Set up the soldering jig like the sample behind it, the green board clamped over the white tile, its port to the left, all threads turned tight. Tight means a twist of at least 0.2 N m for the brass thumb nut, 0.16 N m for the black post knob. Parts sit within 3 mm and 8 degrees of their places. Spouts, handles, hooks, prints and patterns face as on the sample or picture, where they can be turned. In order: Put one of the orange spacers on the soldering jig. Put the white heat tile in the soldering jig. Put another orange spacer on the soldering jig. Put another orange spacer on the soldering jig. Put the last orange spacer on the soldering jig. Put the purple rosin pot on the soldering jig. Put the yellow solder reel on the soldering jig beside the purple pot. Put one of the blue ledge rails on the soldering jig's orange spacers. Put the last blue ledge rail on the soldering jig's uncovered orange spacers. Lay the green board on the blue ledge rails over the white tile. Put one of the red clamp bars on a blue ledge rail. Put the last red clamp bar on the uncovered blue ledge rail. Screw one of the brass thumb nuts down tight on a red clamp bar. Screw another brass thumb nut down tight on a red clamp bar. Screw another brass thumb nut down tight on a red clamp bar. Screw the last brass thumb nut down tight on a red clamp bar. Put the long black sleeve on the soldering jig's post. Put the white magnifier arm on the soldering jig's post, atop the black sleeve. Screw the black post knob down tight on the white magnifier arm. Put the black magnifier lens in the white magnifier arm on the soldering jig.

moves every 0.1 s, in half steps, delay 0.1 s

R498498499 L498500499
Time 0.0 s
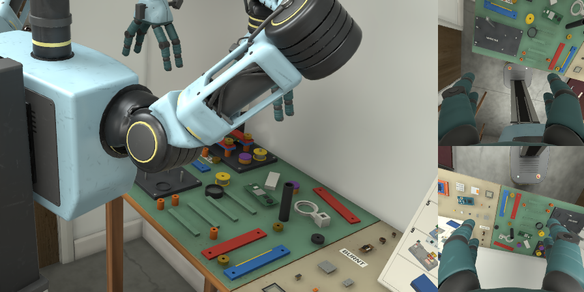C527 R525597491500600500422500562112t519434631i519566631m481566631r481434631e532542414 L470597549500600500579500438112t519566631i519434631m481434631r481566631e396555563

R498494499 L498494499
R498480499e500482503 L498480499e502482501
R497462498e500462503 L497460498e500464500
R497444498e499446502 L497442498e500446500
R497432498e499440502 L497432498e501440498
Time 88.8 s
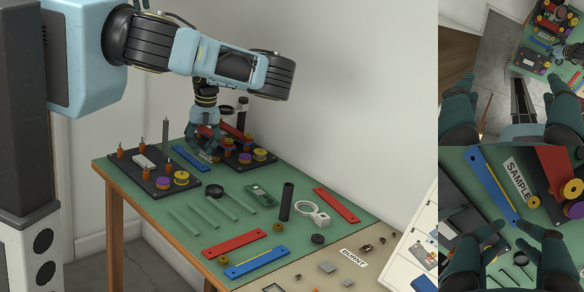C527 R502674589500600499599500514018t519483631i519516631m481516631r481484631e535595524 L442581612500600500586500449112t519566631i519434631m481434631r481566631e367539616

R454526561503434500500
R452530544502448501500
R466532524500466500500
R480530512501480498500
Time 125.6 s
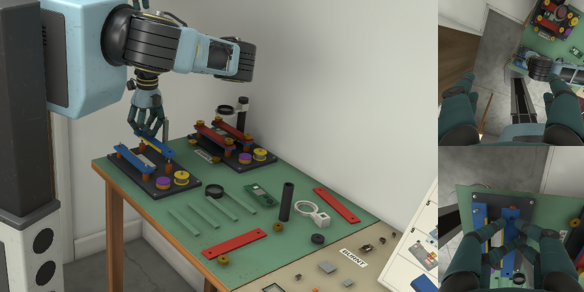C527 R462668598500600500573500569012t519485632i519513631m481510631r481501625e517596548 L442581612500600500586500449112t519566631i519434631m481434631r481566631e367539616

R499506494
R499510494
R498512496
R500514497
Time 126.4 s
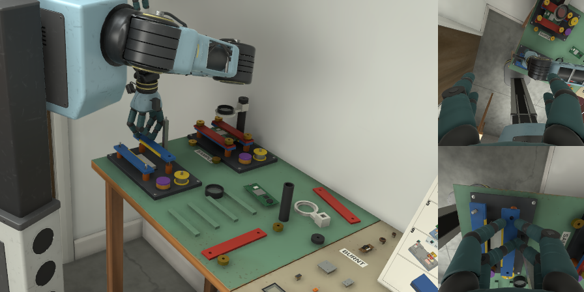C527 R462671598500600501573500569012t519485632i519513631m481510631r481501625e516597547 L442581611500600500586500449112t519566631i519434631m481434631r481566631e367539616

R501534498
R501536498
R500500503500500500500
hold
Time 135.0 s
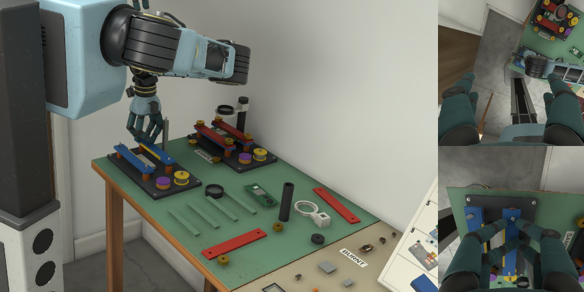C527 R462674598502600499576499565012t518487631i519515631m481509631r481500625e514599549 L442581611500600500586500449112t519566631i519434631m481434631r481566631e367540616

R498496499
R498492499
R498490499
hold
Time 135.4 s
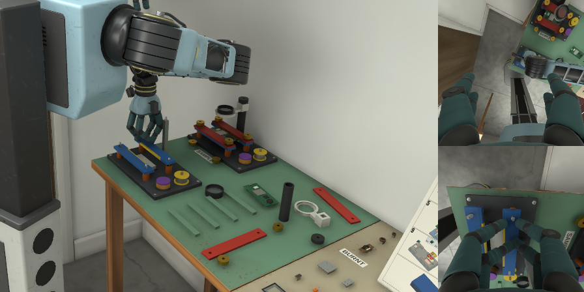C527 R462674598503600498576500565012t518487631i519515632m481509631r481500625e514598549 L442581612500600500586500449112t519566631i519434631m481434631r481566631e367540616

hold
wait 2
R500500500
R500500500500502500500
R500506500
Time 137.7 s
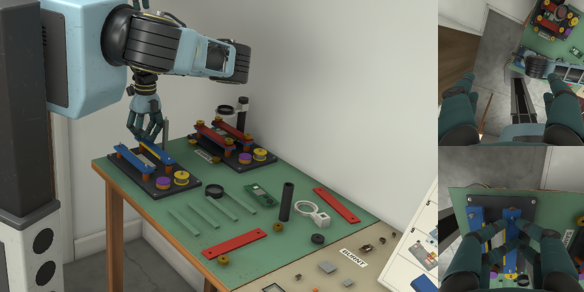C527 R462673598503600497577500564012t518487631i519515632m481509631r481500625e514598549 L442581612500600500586500449112t519566631i519434631m481434631r481566631e367539616

R500498497500506500500
R500500497500506500500
hold
hold
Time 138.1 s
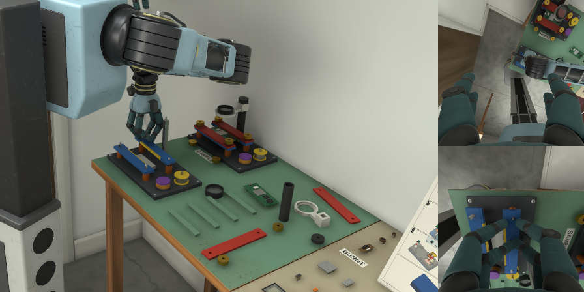C527 R462673598502600498579500562011t518487631i519515632m481509631r481500625e514598549 L442581612500600500586500449112t519566631i519434631m481434631r481566631e367539616

R500498497500502500500
hold
hold
hold
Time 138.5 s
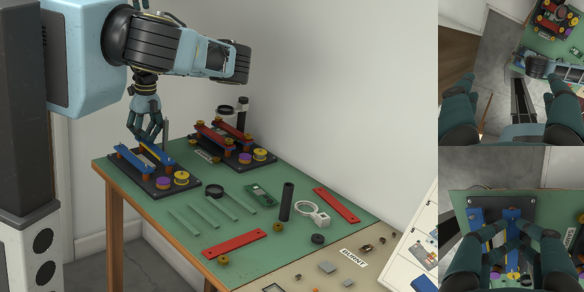C527 R462673598502600497579500561011t518487631i519515632m481509631r481500625e514598549 L442581612500600500586500449112t519566631i519434631m481434631r481566631e367539616

R500500497
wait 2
R498502496
R500504497
R500504497
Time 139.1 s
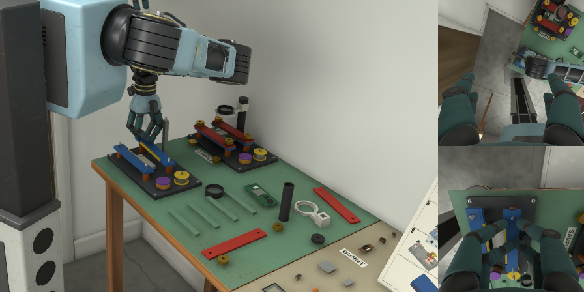C527 R462673598502600497579500561011t518488631i519515632m481509631r481500625e514598549 L442581612500600500586500449112t519566631i519434631m481434631r481566631e367539616

R500504497
R500506497
R500508497
R500510497
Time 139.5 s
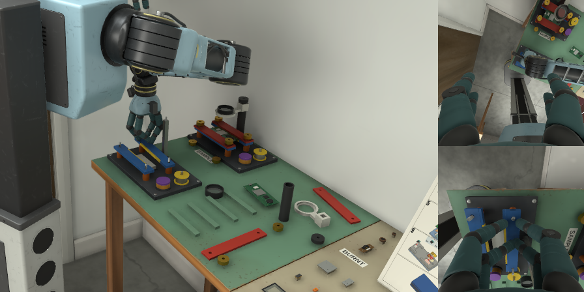C527 R462674598502600497579500561011t518488631i519515632m481509631r481500625e514599549 L442581612500600500586500449112t519566631i519434631m481434631r481566631e367539616

R500510497
R500508497
R498506499
R498506499
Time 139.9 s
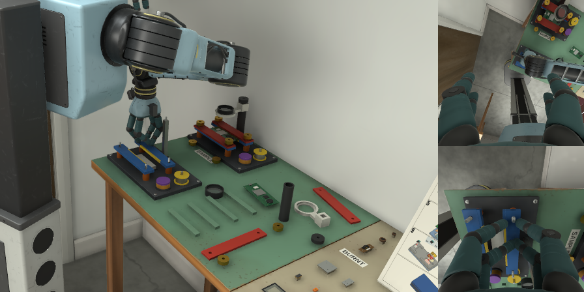C527 R462676598502600497579500561011t518488631i519515632m481509631r481500625e514599549 L442581612500600500586500449112t519566631i519434631m481434631r481566631e367539616

hold
hold
hold
hold
Rt501515493i500477488m500481489r500506497
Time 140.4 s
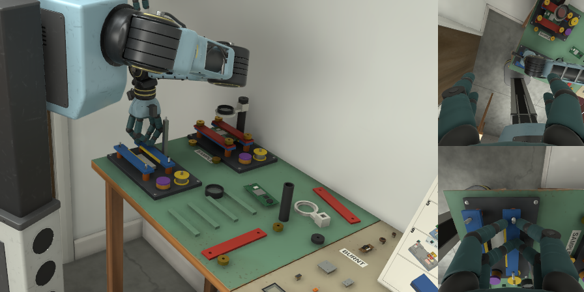C527 R461676598502600498579500561011t518488631i519515632m481509631r481500625e513600549 L442581612500600500586500449112t519566631i519434631m481434631r481566631e367539616

Rt500505497i500489494m500494495r500495502
Rt500494500i500503499m500509500r500482506
Rt500489500i500508499m500514500r500478506
Rt500488500i500510500r500482504
Rt500493501i500507501m500509501
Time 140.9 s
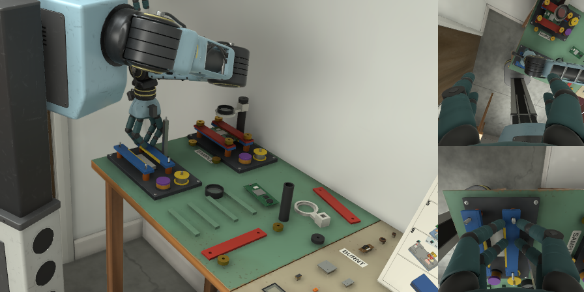C527 R461676598502600497579500561021t518481631i519518630m481517630r481484630e513600549 L442581612500600500586500449112t519566631i519434631m481434631r481566631e367539616

hold
hold
Rt500501500
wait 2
R501480498t500499500i500501500m500502500r500498500
R501458498
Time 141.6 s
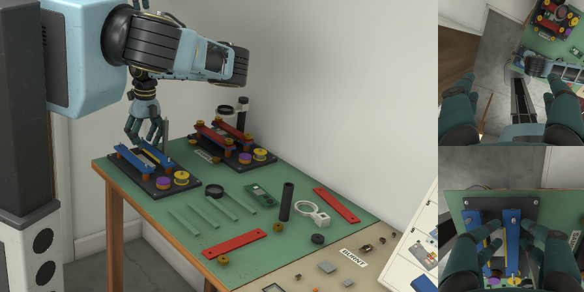C527 R461676598502600497579500561031t518477631i519523631m481522631r481477631e513600549 L442581612500600500586500449112t519566631i519434631m481434631r481566631e367539616

R500428497
R501408493
R503398480
R508400458
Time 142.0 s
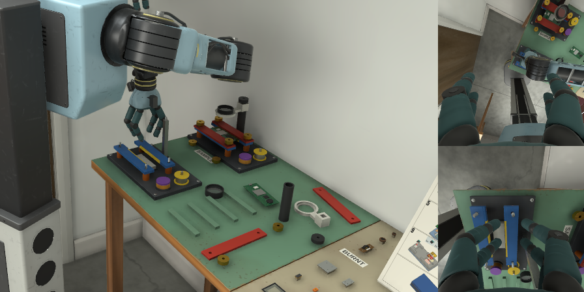C527 R461667598502600498579500561032t518476631i519524631m481524631r481475631e516596549 L442581612500600500586500449112t519566631i519434631m481434631r481566631e367539616

R519414421500502500500
R534430389
R553452366500504500500
R570472356500506500500
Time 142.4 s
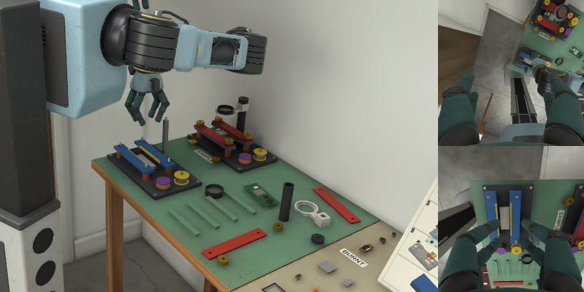C527 R464653589502600499580499560032t518476631i519524631m481524631r481475631e524590544 L442581612500600500586500449112t519566631i519434631m481434631r481566631e367539616

R587494360499506502500
R601510368499506502500
R616524382497506500500
R627532394497506500500
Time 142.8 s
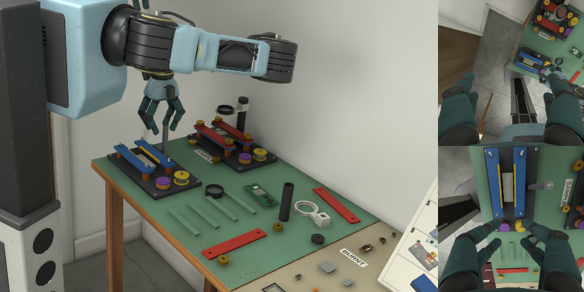C527 R477650567501600500581499558032t518476631i519524631m481524631r481475631e537587523 L442581612500600500586500449112t519566631i519434631m481434631r481566631e367540616

R635540413498506499500
R643544429500506500500
R649550450
R656552467500506500500
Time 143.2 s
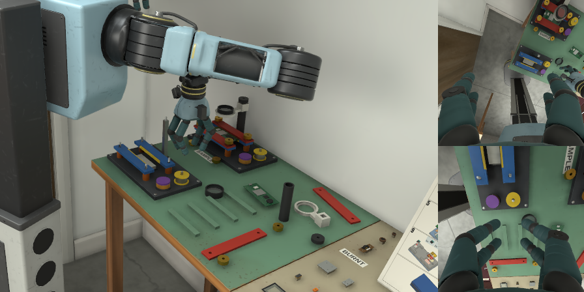C527 R497656553500600500583500556032t518476631i519524631m481524631r481475631e543584494 L442581611500600500586500449112t519566631i519434631m481434631r481566631e367540616

R656556486
R656558503501506498500
R647560517
R633560529501504498500
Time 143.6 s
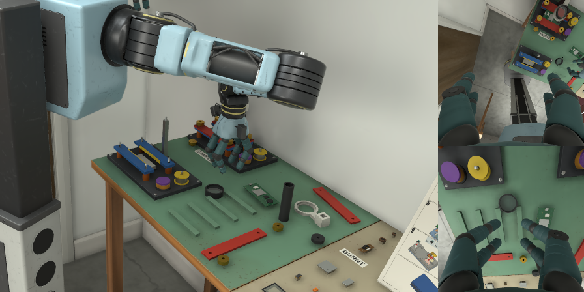C527 R522665550499600500585501553032t518476631i519524631m481524631r481475631e541582481 L442581612500600500586500449112t519566631i519434631m481434631r481566631e367540616

R608562531
R579562529
R547556522e504518544
R523548513e502512532
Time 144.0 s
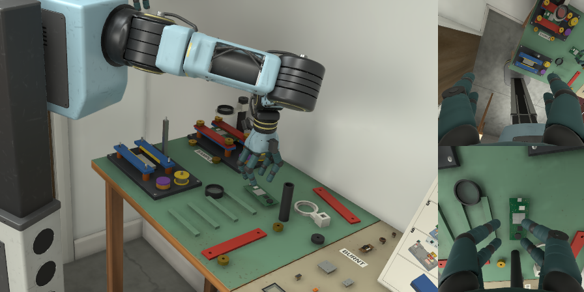C527 R541675554499600500586501552032t518476631i519524631m481524631r481475631e542585486 L443581612500600500586500449112t519566631i519434631m481434631r481566631e367539616

R507530508502502497500
hold
R497504500
hold
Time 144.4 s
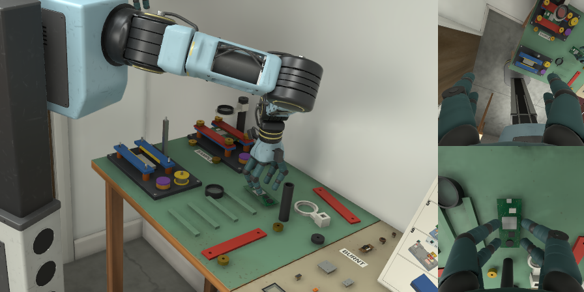C527 R544681556500600500586500551032t518476631i519524631m481524631r481475631e542587490 L443581612500600500586500449112t519566631i519434631m481434631r481566631e367539616

hold
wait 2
R497498500
R494498501
hold
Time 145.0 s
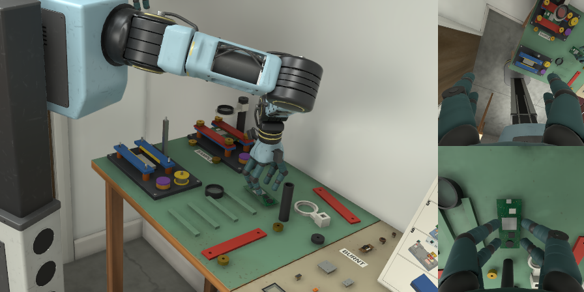C527 R544681556500600501586500551032t518476631i519524631m481524631r481475631e542587490 L443581612500600500586500449112t519566631i519434631m481434631r481566631e367539616

hold
hold
R498498499
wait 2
R497504498
R497510498
R497516495
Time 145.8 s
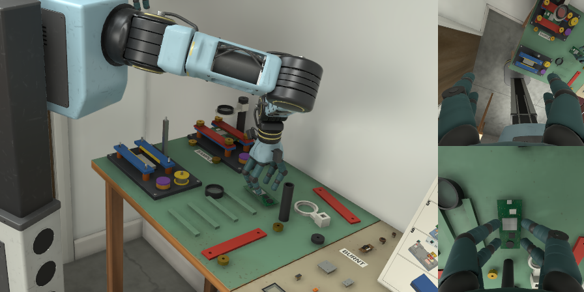C527 R544681556500600501586500551032t518476631i519524631m481524631r481475631e542587490 L443581612500600500586500449112t519566631i519434631m481434631r481566631e367539616

R498518496
R498518496
R497516498
hold
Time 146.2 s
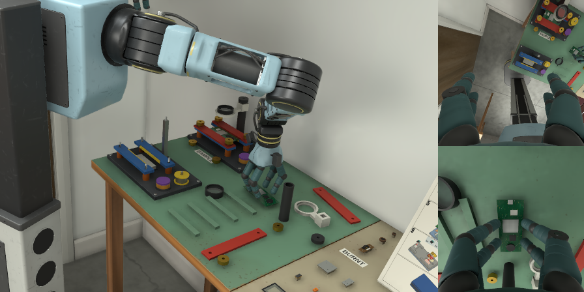C527 R544684556500600500586500551032t518476631i519524631m481524631r481475631e542588491 L443581612500600500586500449112t519566631i519434631m481434631r481566631e367539616

R497506500
hold
Rt500506500i500494500m500495500r500504500
hold
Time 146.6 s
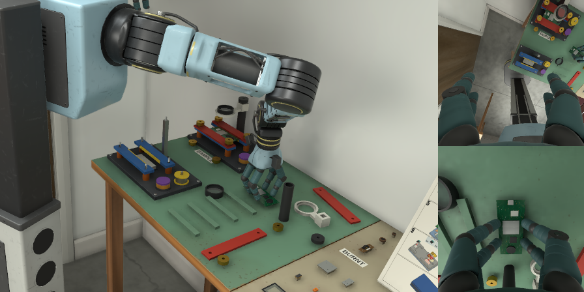C527 R543685556500600501586500551032t518476631i519524631m481524631r481475631e542588491 L442581611500600500586500449112t519566631i519434631m481434631r481566631e367539616

Rr500504500
Rt500506500i500494500m500495500r500505500
Rt500501500i500494500m500495500
Ri500499499m500499500r500504500
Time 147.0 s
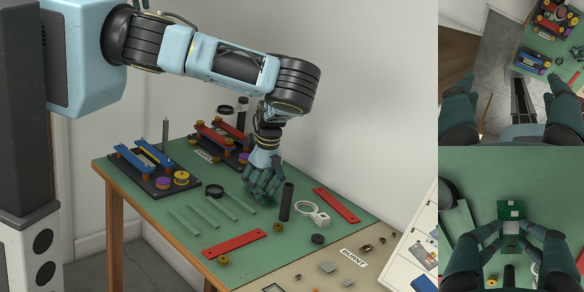C527 R543685556500600501586500551024t518480632i519520632m481521631r481479631e542588491 L442581612500600500586500449112t519566631i519434631m481434631r481566631e367539616

Rt500505498i500494498m500496498r500504499
Rt500509497i500488496m500490497r500510497
Rt500513495i500482493m500483494r500516494
Ri500481493m500482494r500517494
hold
Rr500516494
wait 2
R498488499
R493470499
R472448503
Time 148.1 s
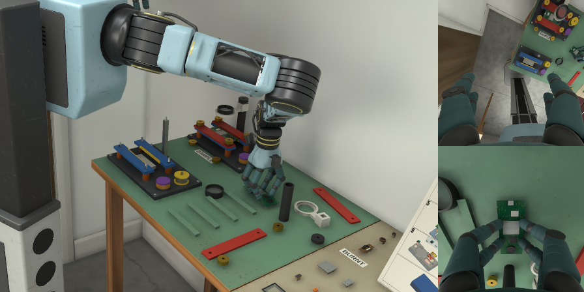C527 R543685556500600500586500551024t518480631i519520631m481520631r481480631e542588491 L442581612500600500586500449112t519566631i519434631m481434631r481566631e367539616

R442434505500498500500
R404428508
R376426512500496500500
R358430512499494502500
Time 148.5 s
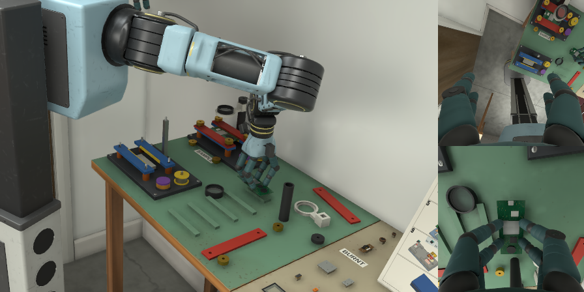C527 R536676557500600501586499552024t518480631i519520631m481520631r481480631e542586489 L443581611500600500586500449112t519566631i519434631m481434631r481566631e367539616

R346434514499492502500
R342438516499492502500e504502559
R340440519499492502500
R339442526500494500500
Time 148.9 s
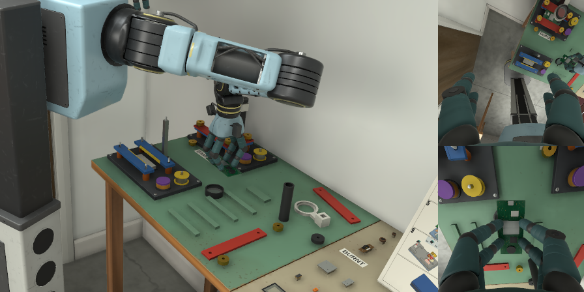C527 R514666559500600501584500555024t518480631i519520631m481520631r481480631e543585493 L443581612500600500586500449112t519566631i519434631m481434631r481566631e367539616

R340444532499494502500
R343450544500492500500
R347456555499492502500
R356468570
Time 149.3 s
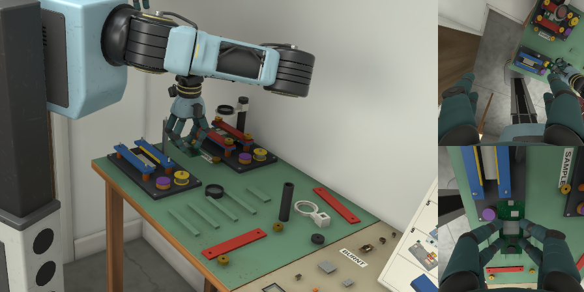C527 R489657564500600500582500557024t518480631i519520631m481520631r481480631e541587510 L442581612500600500586500449112t519566631i519434631m481434631r481566631e367539616

R370482581499494502500
R396502583
R422522576502496501500
R454544555
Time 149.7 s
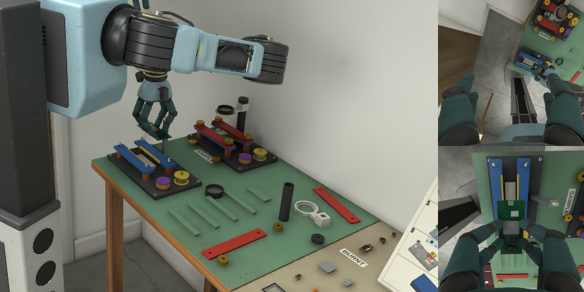C527 R468653576501600499580500560024t518480631i519520631m481520631r481480631e531591534 L442581612500600500586500449112t519566631i519434631m481434631r481566631e367539616

R477564533
R492578514
R499586504
R503576500
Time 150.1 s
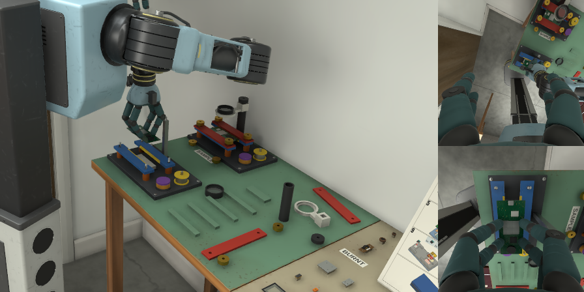C527 R462662583500600499579500561024t518480631i519520631m481520631r481480631e524595541 L442581612500600500586500449112t519566631i519434631m481434631r481566631e367539616

R502560497
R502538497
hold
hold
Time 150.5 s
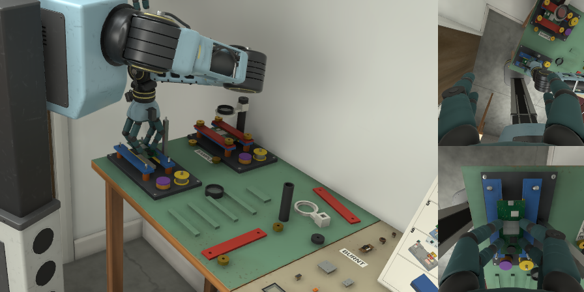C527 R462672583500600500579500561024t518480631i519520631m481520631r481480631e522600540 L442581612500600500586500449112t519566631i519434631m481434631r481566631e367539616

hold
hold
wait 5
R502504497
R502508497
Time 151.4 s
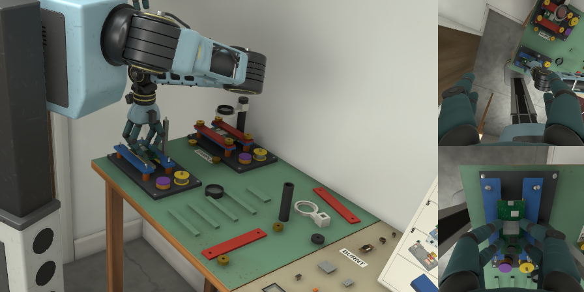C527 R462673583500600500579500561024t518480631i519520631m481520631r481480631e522600540 L442581612500600500586500449112t519566631i519434631m481434631r481566631e367539616

R502514497
R501514498
R501512498
R500508500
